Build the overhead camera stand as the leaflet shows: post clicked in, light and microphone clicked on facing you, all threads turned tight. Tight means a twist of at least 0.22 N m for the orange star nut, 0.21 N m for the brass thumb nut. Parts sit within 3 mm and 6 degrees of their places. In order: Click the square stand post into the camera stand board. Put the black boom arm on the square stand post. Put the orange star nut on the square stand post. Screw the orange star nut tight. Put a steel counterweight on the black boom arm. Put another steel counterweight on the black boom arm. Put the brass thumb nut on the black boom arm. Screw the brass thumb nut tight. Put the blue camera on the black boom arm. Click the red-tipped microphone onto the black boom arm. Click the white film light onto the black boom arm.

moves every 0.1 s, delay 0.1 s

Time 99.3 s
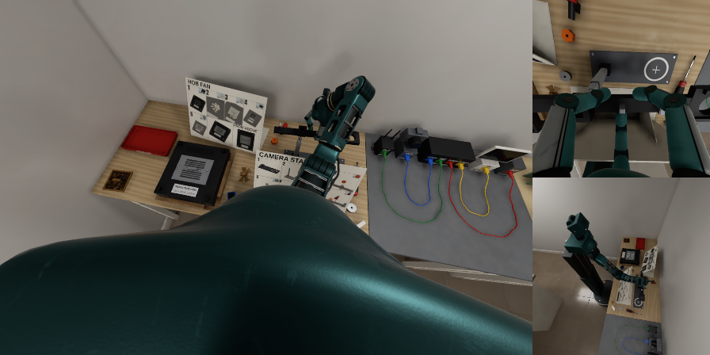C566 R554645365500600500578500437037t500473652i525514651m478513652e536610300

hold
hold
R500501500499500500500
R500503500499501501500
R500505500499501501500
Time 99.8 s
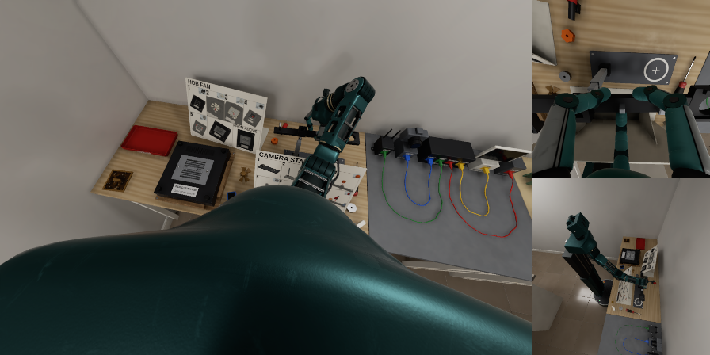C566 R554646365500600500578500438037t500473652i525514651m478513652e536610300

R500505499499501501500
R499505499
R499505500
R500505500
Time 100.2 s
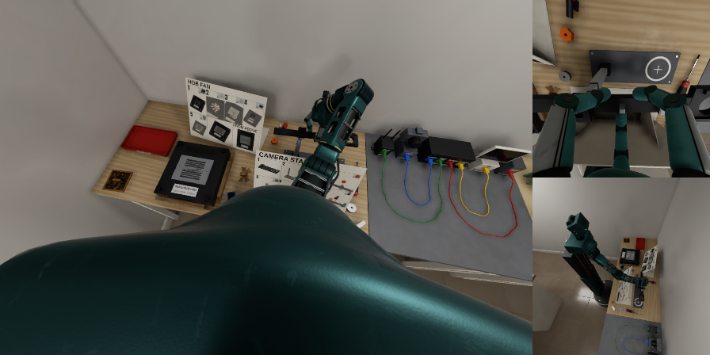C566 R553648365499600499577500437037t500473652i525514651m478513652e536611300

R500505500
R500505499
R500505499
R500505500
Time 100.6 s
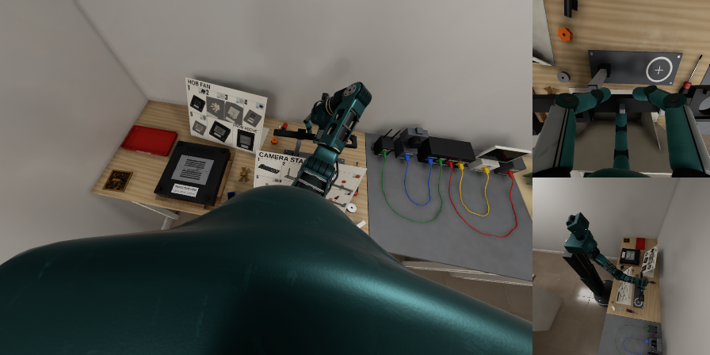C566 R553651365499600499577500437037t500473652i525514651m478513652e536611300

R500505500
R500506500
R500506500
R500505500
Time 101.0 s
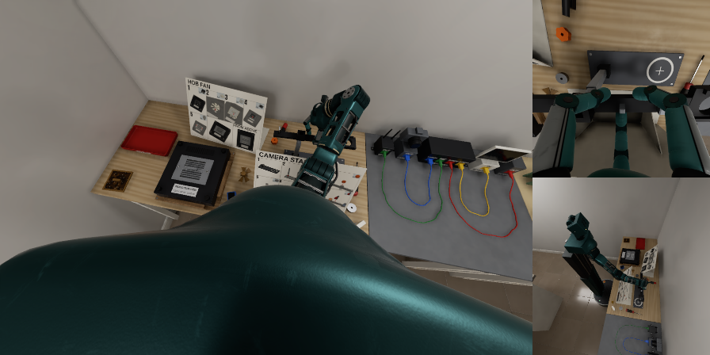C566 R554653365499600499577500437037t500473652i525514651m478513652e536612299

R500505499
R500505499
R500505500
R500505500
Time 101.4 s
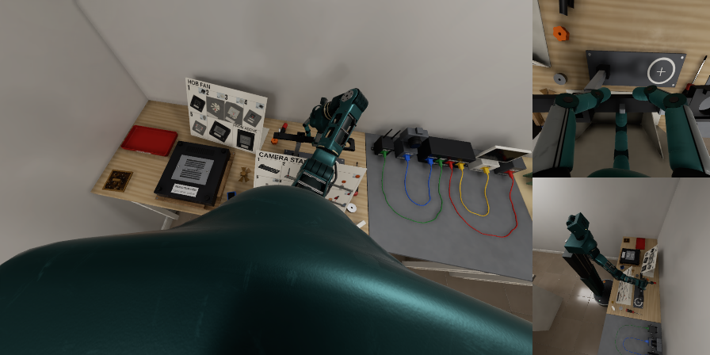C566 R554656365499600499577500437037t500473652i525514651m478513652e535612299

R499505500
R500505500
R500505500
R500505500
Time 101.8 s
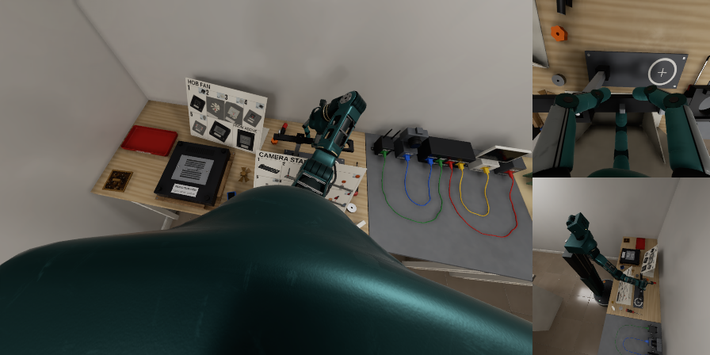C566 R553658365499600499577500437037t500473652i525514651m478513652e535613298

R500505500
R500505500
R500505499
hold
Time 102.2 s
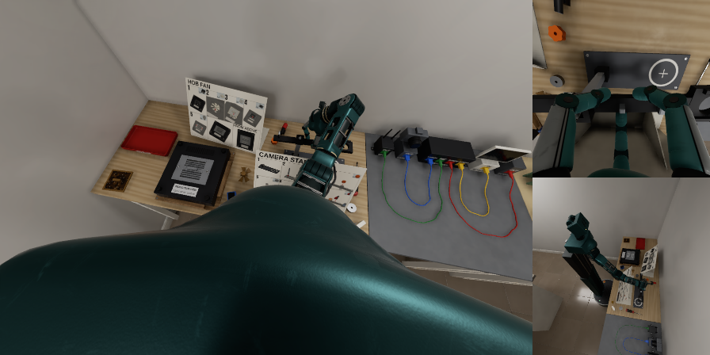C566 R554661365499600499577500437037t500473652i525514651m478513652e535613298

hold
hold
R499500500t500499500i500500501m511494495
Rt500501500i499500500m501500500
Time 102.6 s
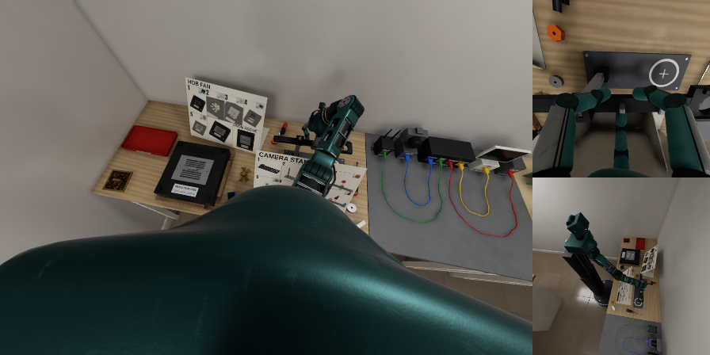C566 R554661365499600499577500437037t500473652i525514651m478513652e535613298

Rt500499500i501500500m499500500
Rt500499500i501500499m499501500
Rt500498500i502501500
Rt500497500i503502500m499501500
Rt500490500i509505500m491505499
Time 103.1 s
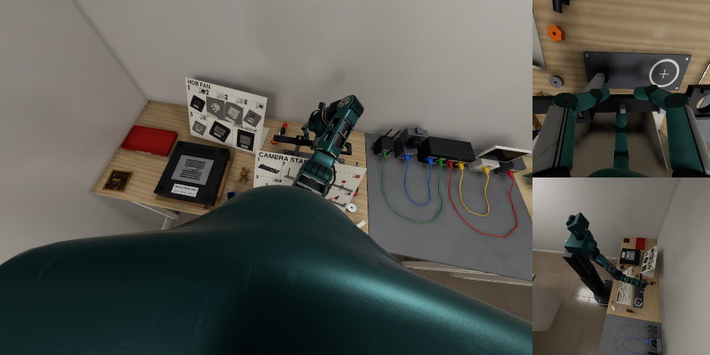C566 R553661365499600499577500437042t500471652i526515652m475514653e535613298

Rt500485500i511507501m487507500
Rt500490500i508505501m490506500
Rt500496500i503502500
hold
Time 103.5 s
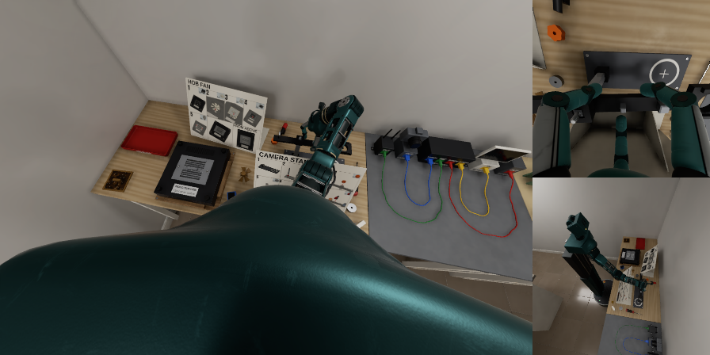C566 R553661365499600499577500437066t500458652i536521652m465520652e535613298

hold
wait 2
R500490500t500505500i496498500m504498500
R501479499
R506468496500503499500t500505500m504498500
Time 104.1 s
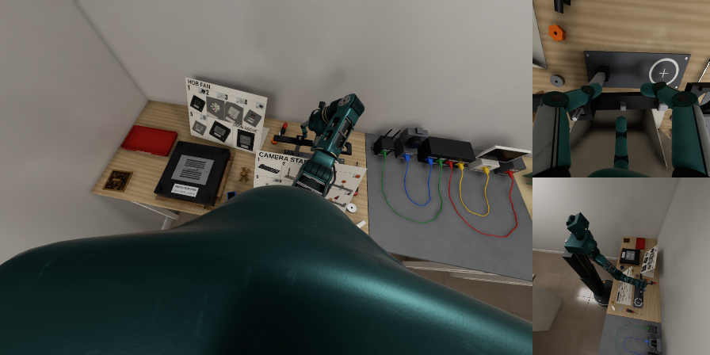C566 R553659365499600499577500437063t500460653i535520652m465520652e535613298

R513464491499508499500t500504500i496498500m504498500
R526465482498516500500t500504499i495497499m505497499
R537471472498523500500t500515495i482490494m519489493
R543477465498529500500t500502500i498499500m503499500
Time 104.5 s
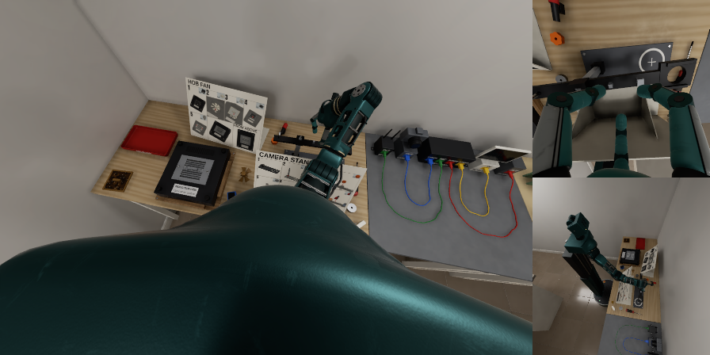C566 R561645359499600498566499425051t500466652i529517652m471517652e538612297

R544480462499531499500t500497502i503502502m496502502
R545482462499532499500
R544483461499532499500t500497501m495503501
R542484462500532499500
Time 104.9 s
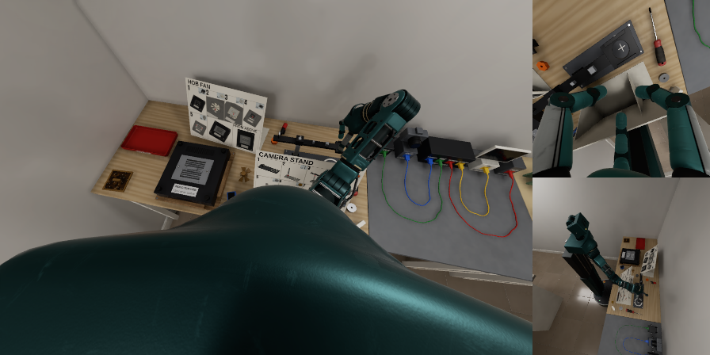C566 R579637344498600497527498404050t500466653i529517652m471517653e545614290

R540485464500531498500
R535487468501527498500
R529488473501523499500
R522491478501518499500
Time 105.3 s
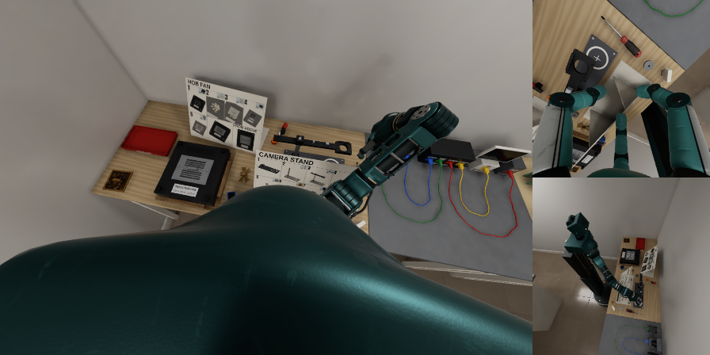C566 R595631329499600499485499401052t500466653i529517653m470517652e552614282

R516493484500513499500
R508497491500507499500
hold
R500500500
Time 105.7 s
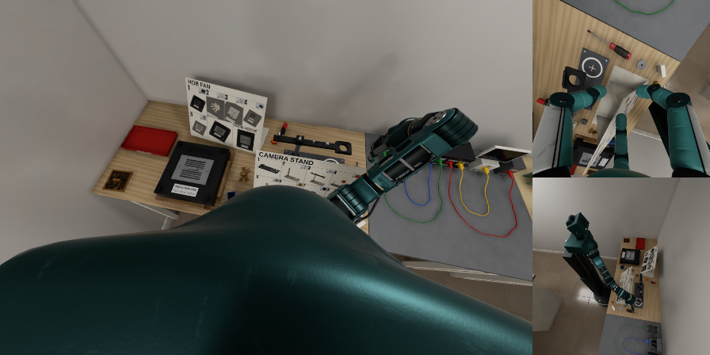C566 R601628324500600500469500405052t500466653i529517653m470517652e555614279

hold
hold
B499500504
B498500512
B497500523
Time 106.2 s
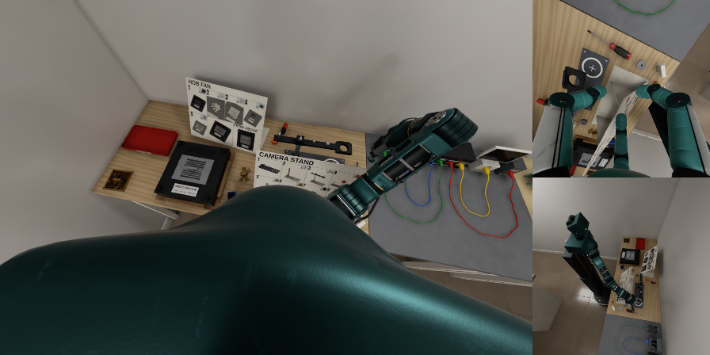C566 R601628324500600500469500405052t500466653i529517653m470517652e555614279

B496500532
R499500501 B494500541
R499500501 B493500548
B492500556
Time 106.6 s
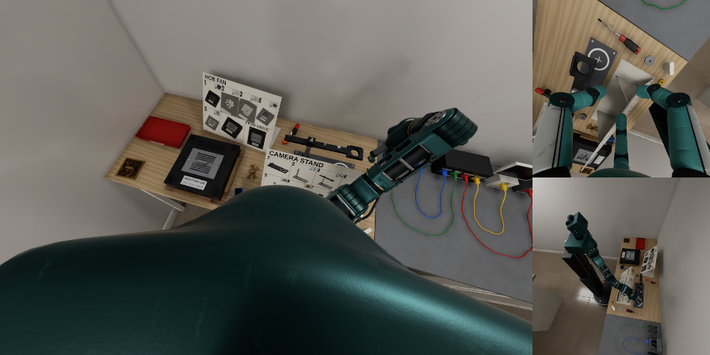C566 R601628324500600500470500405052t500466653i529517653m470517652e555614278

R499499500 B491499563
B490499569
B489499573
R499500500 B489499578
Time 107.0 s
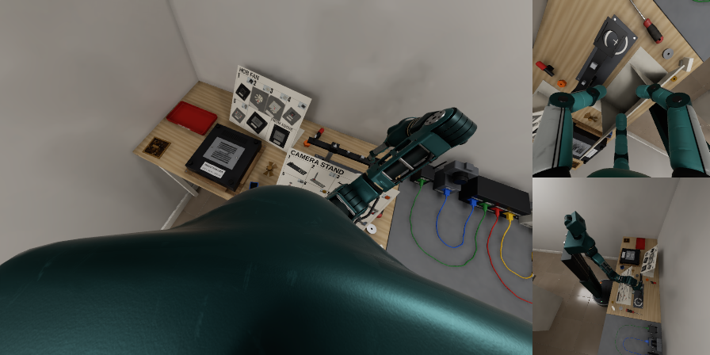C566 R601628324500600500470500405052t500466653i529517653m470517652e556614278

B488499582
B488499584
B488499585
B488499586
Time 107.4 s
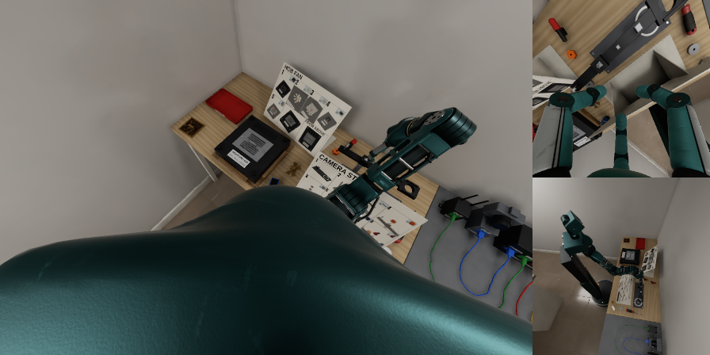C566 R601628324500600500470500405052t500466653i529517653m470517652e556614278

B487499585
B487499584
B488499581
B489499577
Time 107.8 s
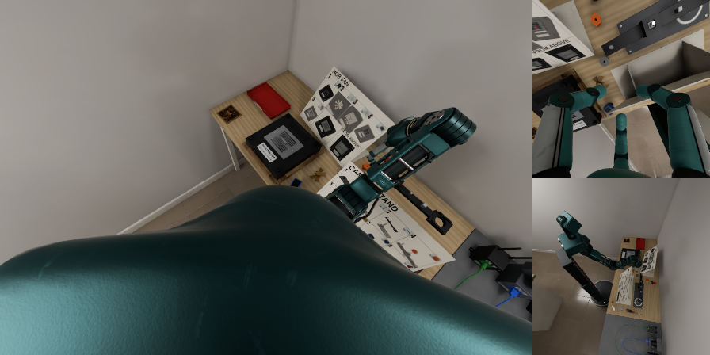C566 R601628324500600500470500405052t500466653i529517653m470517652e556614278

B490499572
B491499567
B492499560
B492499553
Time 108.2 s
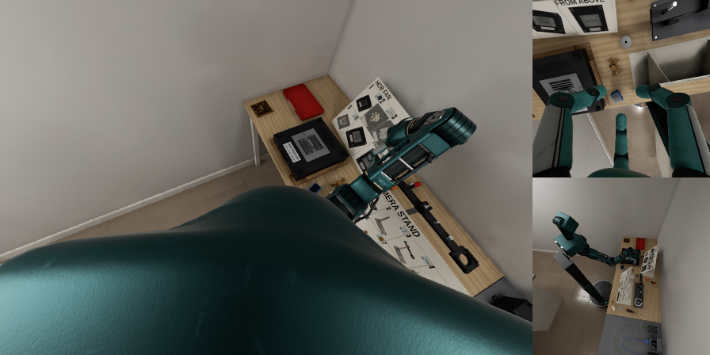C566 R601628324500600500470500405052t500466653i529517653m470517652e556614278

B493499545
R501500499 B494499537
R501500499 B496500528
B497500519
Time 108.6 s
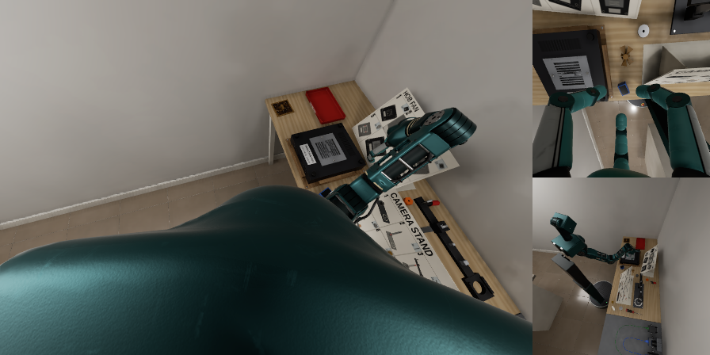C566 R601628324500600500470500405052t500466653i529517653m470517652e555614279

R501500500 B499500510
B502500503
R501500499 B510500500
B519500500
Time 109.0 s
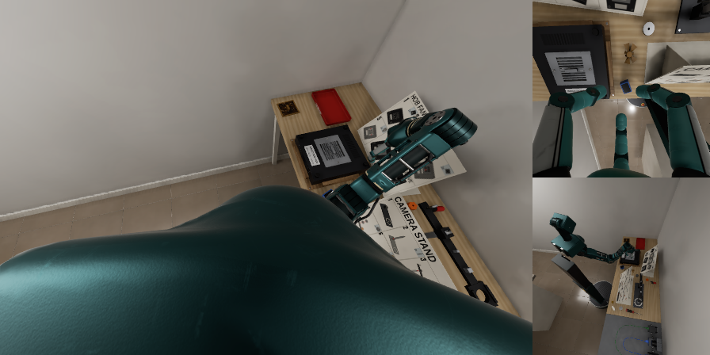C566 R601628324500600500470500405052t500466653i529517653m470517652e554614279

B529500501
B538500502
B546500502
B553500502
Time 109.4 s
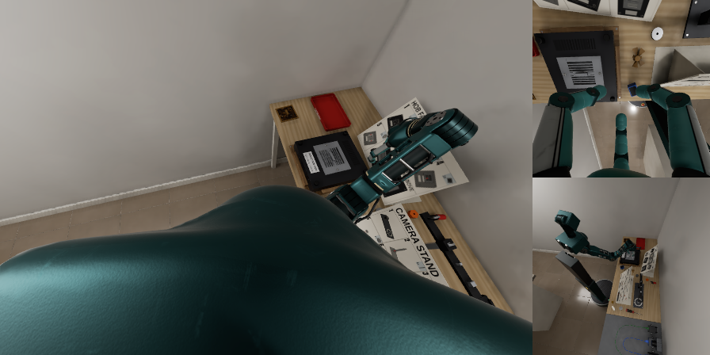C566 R601628324500600500470500405052t500466653i529517653m470517652e554614277

B560500501
B565500501
B569500501
B571500501
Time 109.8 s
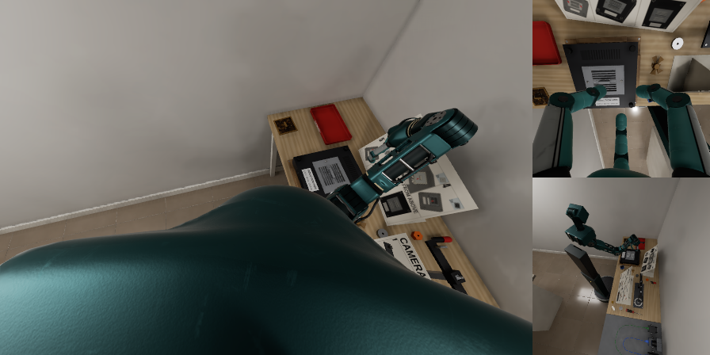C566 R601628324500600500470500405052t500466653i529517653m470517652e554614276

B573500500
B573500500
B571500500
B568500500
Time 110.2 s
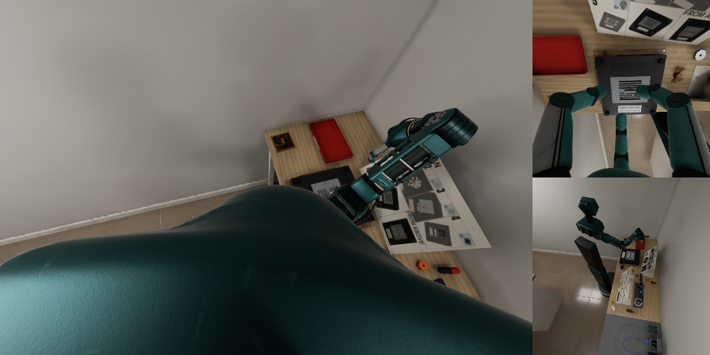C566 R601628324500600500470500405052t500466653i529517653m470517652e554614275

B564500500
B559500500
B552500500
B545500500
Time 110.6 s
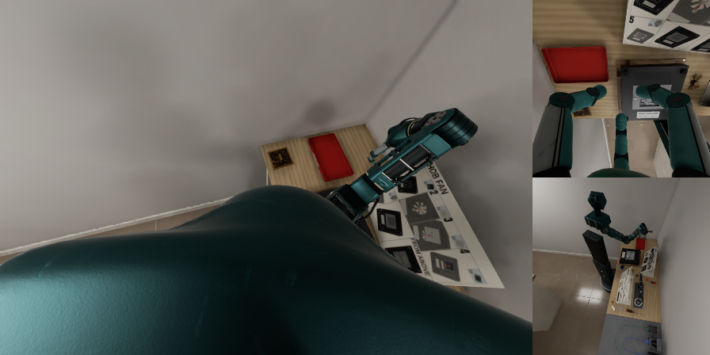C566 R601628323500600500470500405052t500466653i529517653m470517652e554614275

B536500500
B527500500
B517500500
B508500500
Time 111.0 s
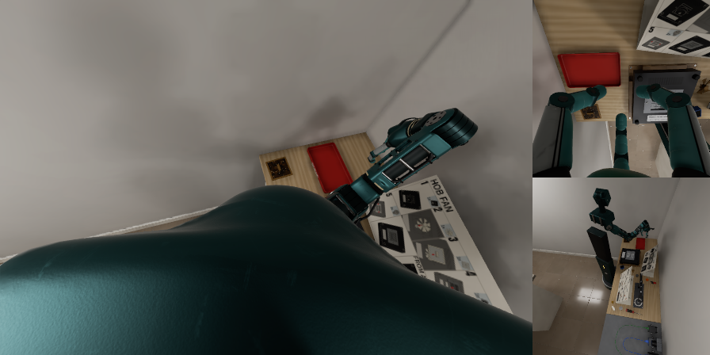C566 R601629323500600500470500405052t500466653i529517653m470517652e554614277

B503500496
B502500488
B504500477
B507500468
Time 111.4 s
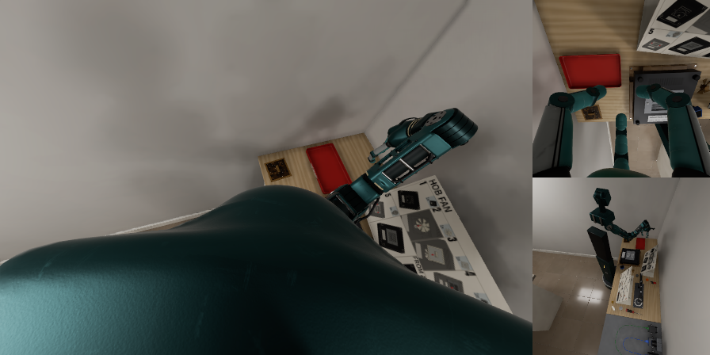C566 R601628324500600500470500405052t500466653i529517653m470517652e554614280

B510500460
R501501501 B512499453
R501500500500501500500 B514499445
B515499438
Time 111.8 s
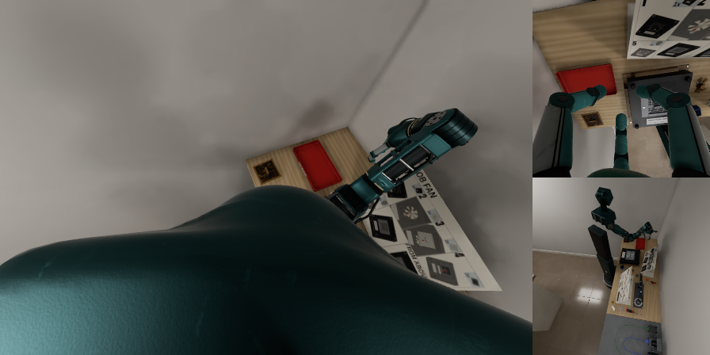C566 R601628323500600500469500405052t500466653i529517653m470517652e553614279

R501500499 B516499432
B518499427
B519498423
B520498419
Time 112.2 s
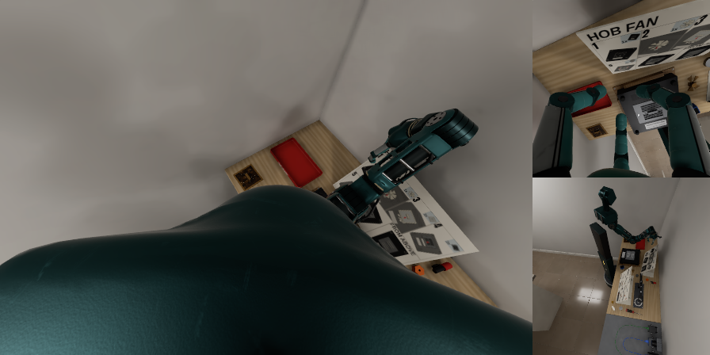C566 R601628324500600500469500405052t500466653i529517653m470517652e553614280

R500500500 B520498416
B521498416
B521498415
B521498415
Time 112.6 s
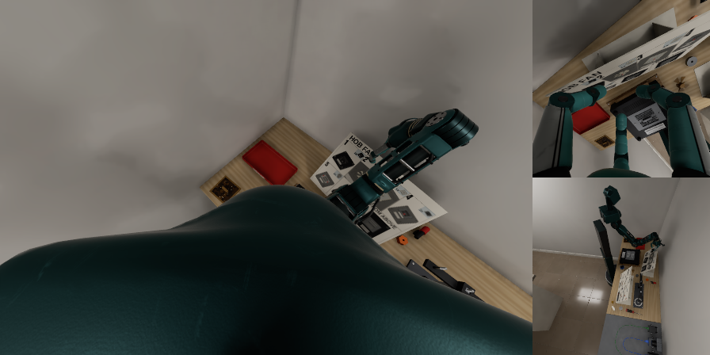C566 R601628323500600500469500405052t500466653i529517653m470517652e553614279

B520498417
B520498420
B519498423
B518498427
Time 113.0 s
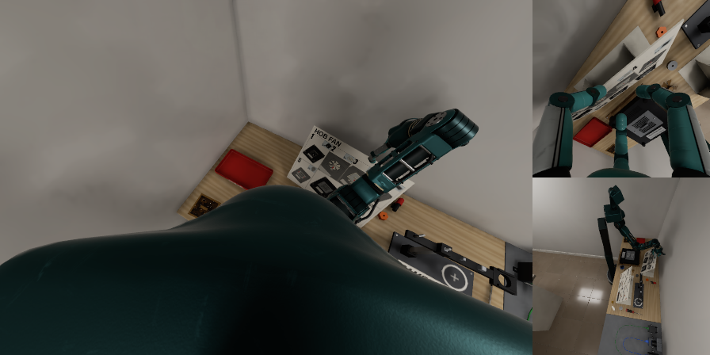C566 R601628323500600500469500405052t500466653i529517653m470517652e553614279

B516498433
B515499440
B513499447
B511499454
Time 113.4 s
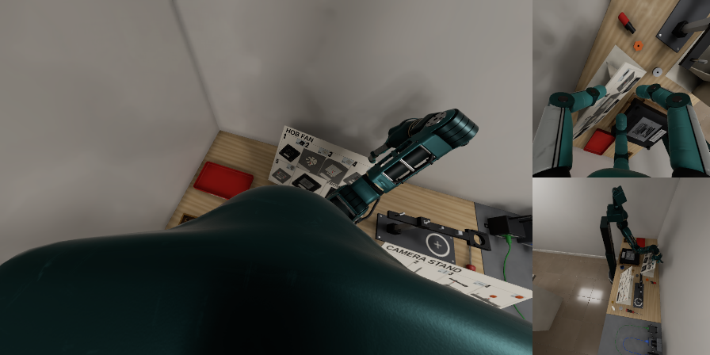C566 R601628323500600500469500405052t500466653i529517653m470517652e553614279

B509499461
R499500500 B507499469
B505499479
B502499488
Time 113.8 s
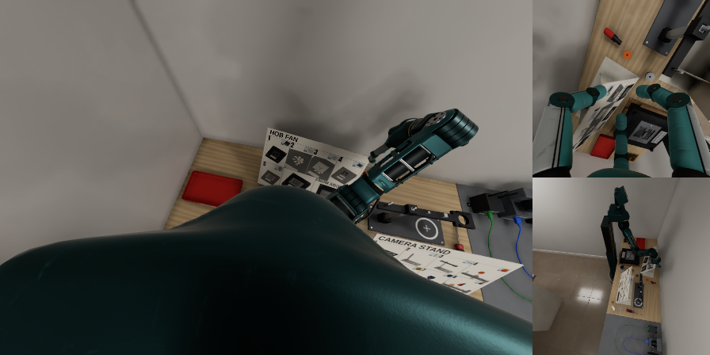C566 R601628323500600500469500405052t500466653i529517653m470517652e554614279

R499499501
hold
R499499500
hold
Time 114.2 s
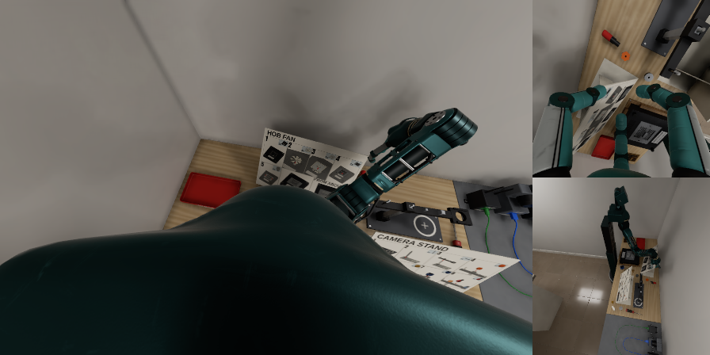C566 R601628324500600500469500405052t500466653i529517653m470517652e555614279

hold
hold
R507508499 B500500500
R515518498501501500500
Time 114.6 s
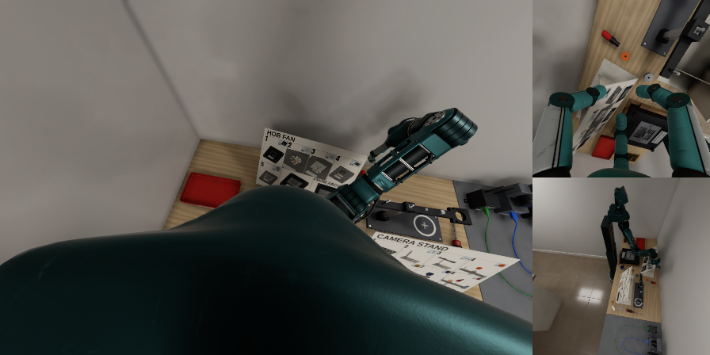C566 R601628324500600500469500405052t500466653i529517653m470517652e554614279

R523528497502503500500
R528535497502504500500
R533544497502505500500
R533551498503506499500
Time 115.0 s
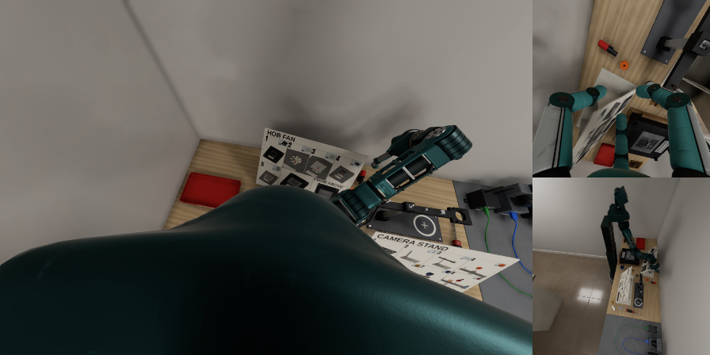C566 R611641323499600502465501406052t500466653i529517653m470517652e555615276

R529557501504507499500
R521560505504508498500
R512562507503509497500
R503563508502508497500
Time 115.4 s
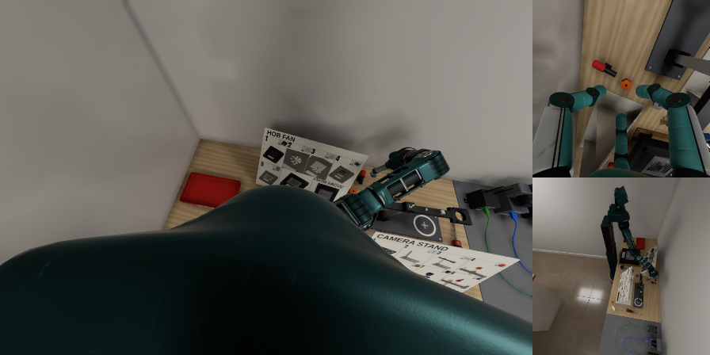C566 R622665324500600506455506411052t500466653i529517653m470517652e556615273

R491560505501503498500
R480554500499497499500
R473543494497491500500
R472533489496488500500
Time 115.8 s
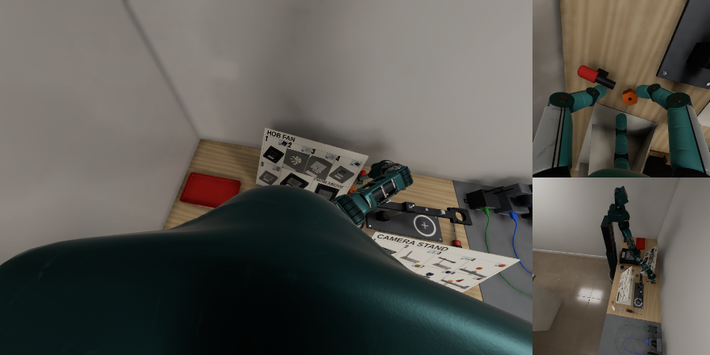C566 R617688325501600505454505411052t500466653i529517653m470517652e553618273

R479524490496490501500
R486519493497493501500
R494510497498496500500
hold
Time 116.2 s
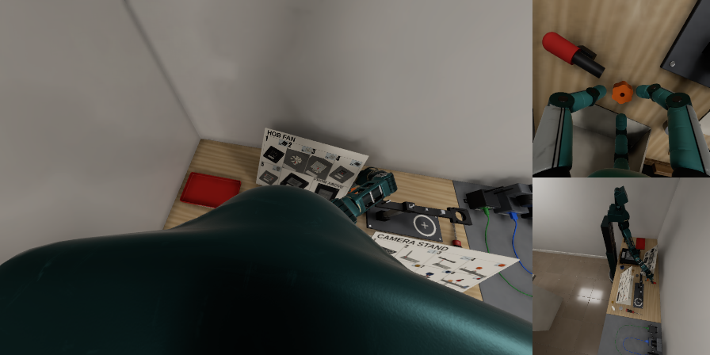C566 R609698321500600500466500406052t500466653i529517653m470517652e549622272

hold
R500500500
hold
R500501500
R500505500
R500509500500500501500
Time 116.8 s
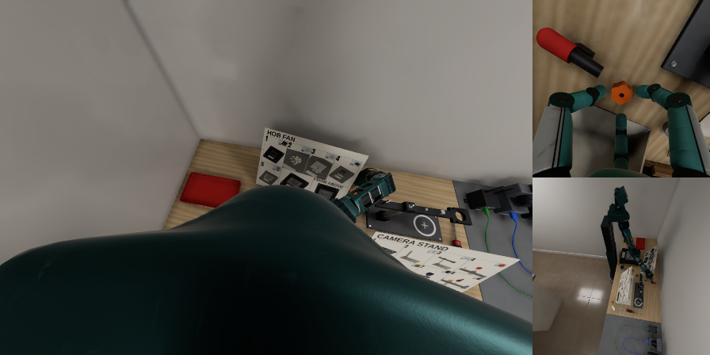C566 R609699321500600500467500406052t500466653i529517653m470517652e549622271

R500512500
R501512500
R500510500
R500506500
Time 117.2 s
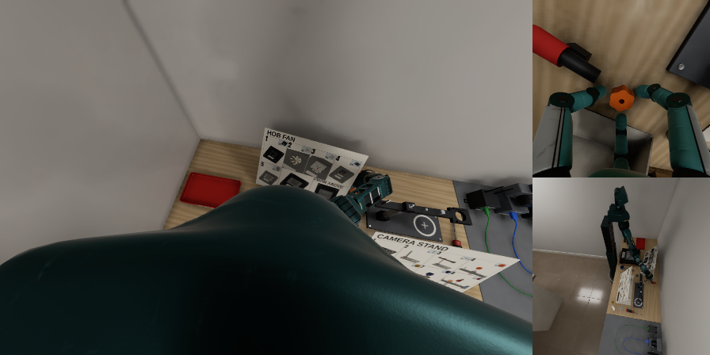C566 R609703321499600500467500406052t500466653i529517653m470517652e551620273

R499504500
hold
hold
hold
hold
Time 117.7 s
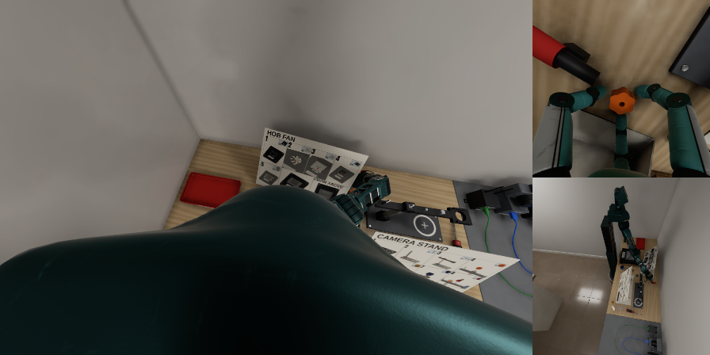C566 R609705321499600500467500406052t500466653i529517653m470517652e553618273

Rt500504500i497498500m502499500
Rt500506500i495497500m504498500
hold
Rt500506500i495497500m504498500
Rt500506500i495497500m504498500
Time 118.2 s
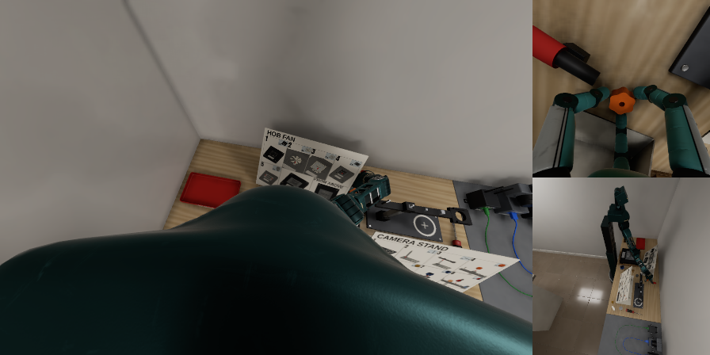C566 R609705321499600500467500406042t500472653i525514653m473515652e553619273

Rt500506500i495497500m504498500
Rt500501500i499500500m504498500
Rt500503498i496498498m503499499
Rt500507497i491495496m508496497
Rt500512496i486492494m512493495
